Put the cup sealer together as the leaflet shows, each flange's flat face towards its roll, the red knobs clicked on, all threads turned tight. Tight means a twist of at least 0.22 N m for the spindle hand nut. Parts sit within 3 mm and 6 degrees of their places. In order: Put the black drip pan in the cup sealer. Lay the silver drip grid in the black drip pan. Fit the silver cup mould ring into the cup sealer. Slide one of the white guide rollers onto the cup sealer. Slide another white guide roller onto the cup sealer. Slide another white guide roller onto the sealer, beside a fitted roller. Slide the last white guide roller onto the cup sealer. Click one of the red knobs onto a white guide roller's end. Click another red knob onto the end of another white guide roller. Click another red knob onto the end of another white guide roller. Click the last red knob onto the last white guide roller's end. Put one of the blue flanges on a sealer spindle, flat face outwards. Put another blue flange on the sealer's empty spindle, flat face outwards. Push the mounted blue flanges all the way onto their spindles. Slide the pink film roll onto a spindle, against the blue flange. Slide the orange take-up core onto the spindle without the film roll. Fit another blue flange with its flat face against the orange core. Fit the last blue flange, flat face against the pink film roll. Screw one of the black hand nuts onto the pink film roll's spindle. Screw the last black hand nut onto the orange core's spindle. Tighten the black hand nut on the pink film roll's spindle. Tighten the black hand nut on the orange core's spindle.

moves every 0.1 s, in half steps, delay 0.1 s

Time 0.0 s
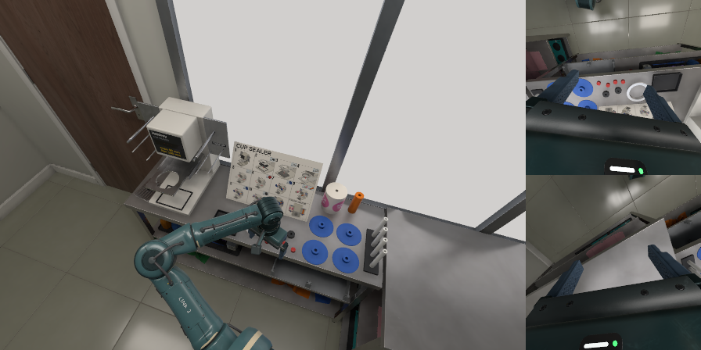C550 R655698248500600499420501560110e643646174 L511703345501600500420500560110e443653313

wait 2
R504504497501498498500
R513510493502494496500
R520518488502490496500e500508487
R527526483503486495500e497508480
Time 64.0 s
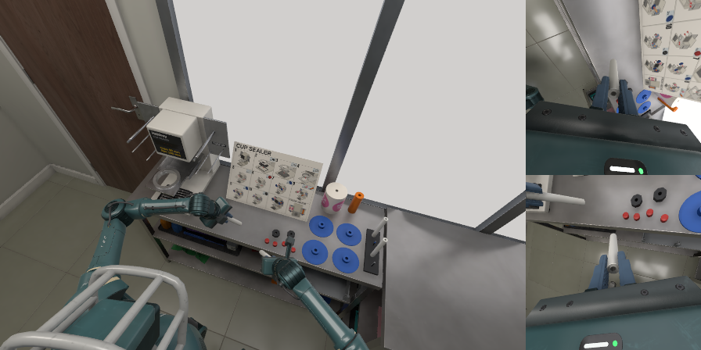C550 R511728343476581553597523509016e570686252 L469728384533589531566455559017e383697370

B454519540
B460517535
B467514529
B475511522
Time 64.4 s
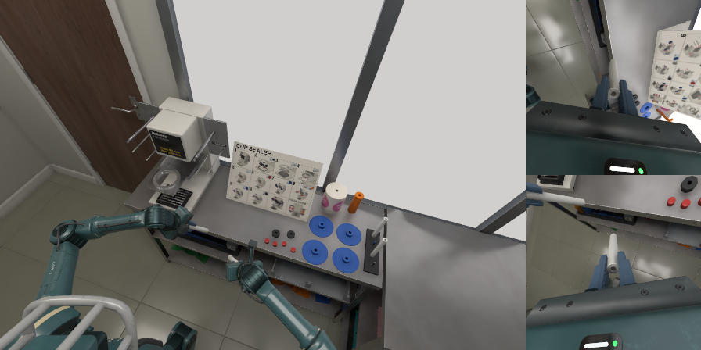C550 R483728338470581550595523520016e551685255 L437728374529589535559454567017e351697349

B483508515
B492504508
B499503504
B503506507
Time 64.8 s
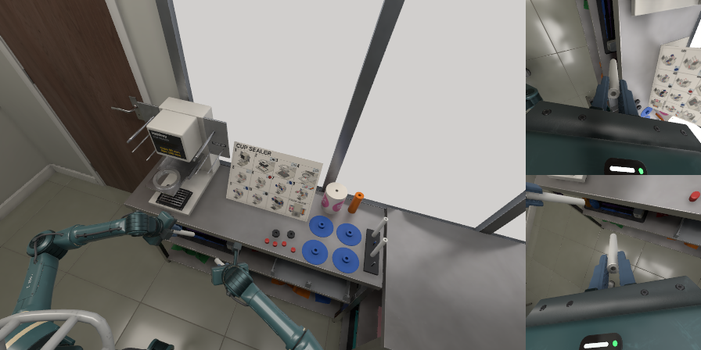C550 R474728336468581549594523524016e544686256 L426728370528589536556454569017e339697339

B505513515
B507521523
B508527529
B510531533
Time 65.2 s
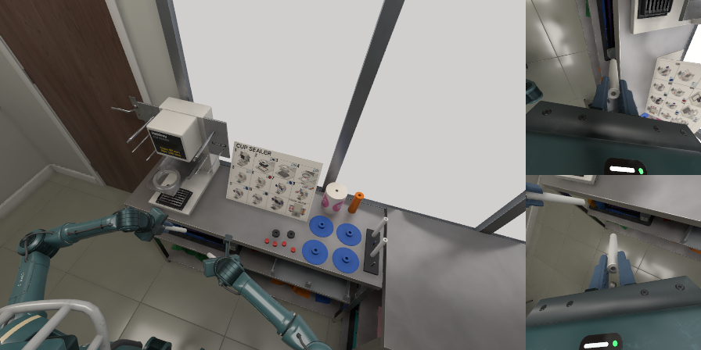C550 R464728343465581547593523529016e539686264 L414728375526589537553455572017e331697340

B511534537
B511535539
B511535539
B511533537
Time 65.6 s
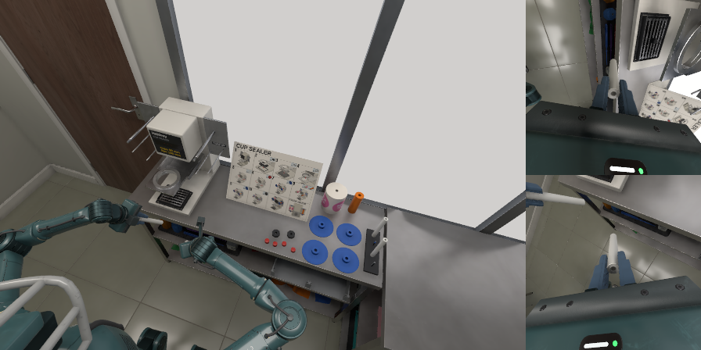C550 R436728359460581542589523540016e519686292 L383728385521589540544455578017e303697339

B510530533
B508526529
B507521523
B505514516
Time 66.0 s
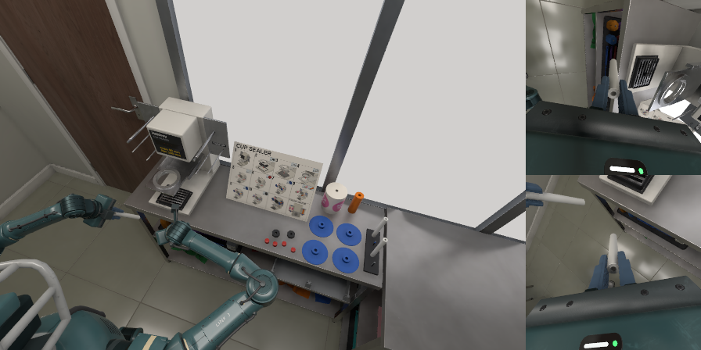C550 R417728368456581539585523547016e507685306 L362728389518589542537455581017e288697337

B502507508
hold
hold
hold
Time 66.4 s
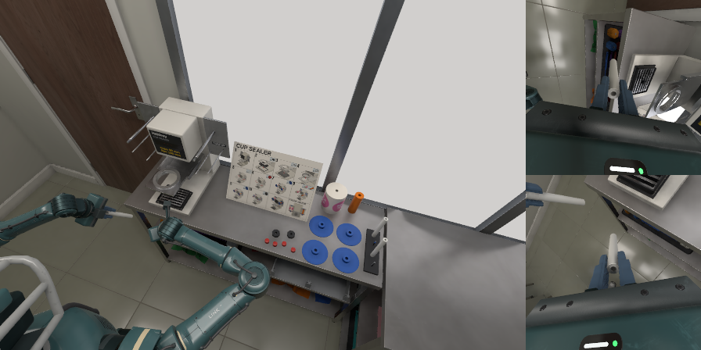C550 R413728369456581538584523549016e502685311 L357728389517589542535455582017e282697335

hold
hold
hold
R499498502500500504500 L501500503503500499500
R500496504499500506500 L501498510506500497500
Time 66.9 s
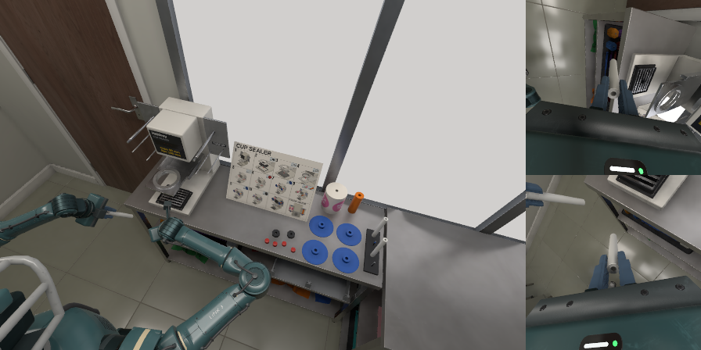C550 R413728369455581538584523549016e502686311 L357728389517589542535454582017e282697335

R501492507498498512500 L504498518514498494500
R497490510498498521500 L505498525520498493500
R497486514496498529500 L507498533526498489500
R498482517495498534500 L509494541532498488500
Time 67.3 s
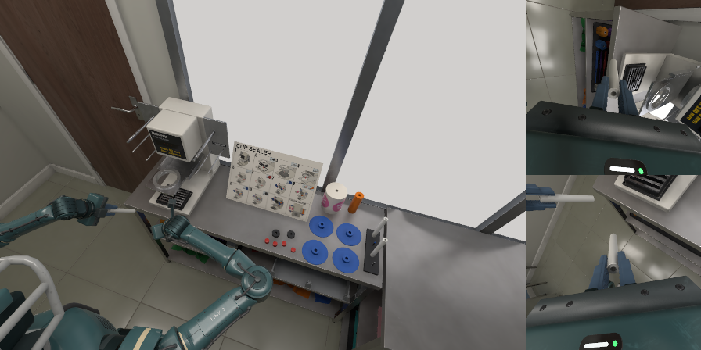C550 R412726371445576536580534549016e503688309 L358727394520583552532444576017e281698334

R499480520495496538500 L509492546534498487500
R499480520495496538500 L508492545537498486500
R499478520495498538500 L508492545537498486500
R497478519495498538500 L510492544537498486500
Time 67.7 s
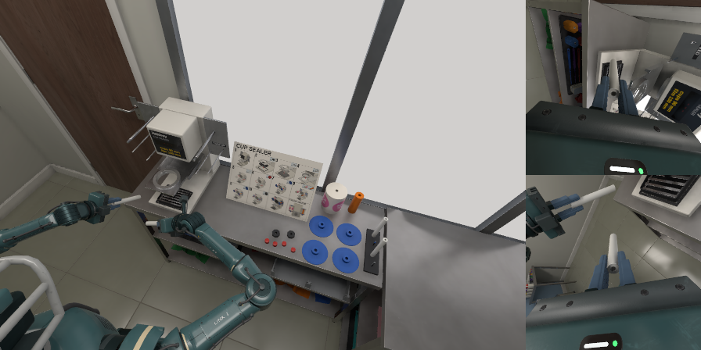C550 R412722375426559532566556549016e506694306 L360726403526564572525424560017e279702332

R499478520495500538500 L510490544535498485500
R499478520495502538500 L509490543535496485500
R499478518494506536500 L506490544537496486500
R499478518494508536500 L507490542537498486500
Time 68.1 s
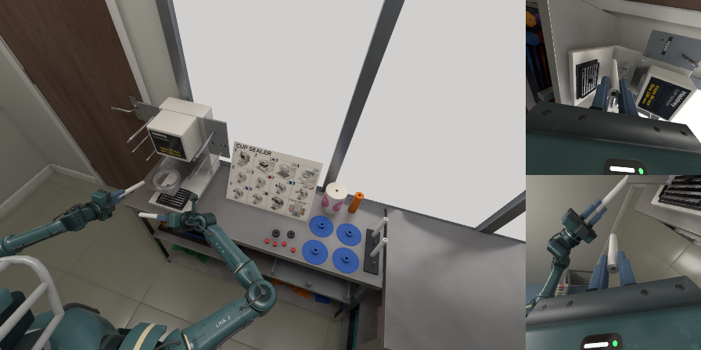C550 R411717379413538531548574547016e506702304 L362724413530541586515409538017e279709330

R501476519494512536500 L507490542537498486500
R502476517494516536500 L506490540537496486500
R503476515493518535500 L506490535532496488500
R501478514494518533500 L504492527525498491500
